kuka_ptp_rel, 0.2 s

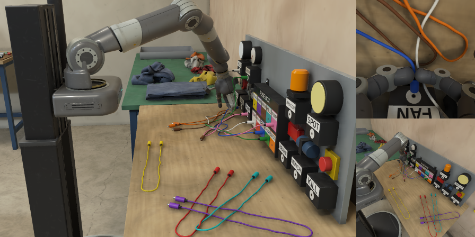R joints -14 67 40 75 -76 50 -35, 661 436 41, 27 11 -96, -12 99 8, 0, tips 0 -14 158, 30 94 177, 0 9 160, -30 94 177. Torso joints 797. Base. Camera 294 -1254 573, 6 95 -32, 100 -7 -1

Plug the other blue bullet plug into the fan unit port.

PTP_REL {A1 0.17, A2 0.25, A3 0.14, A4 -0.46, A5 0.33, A6 -0.15, A7 0.32}
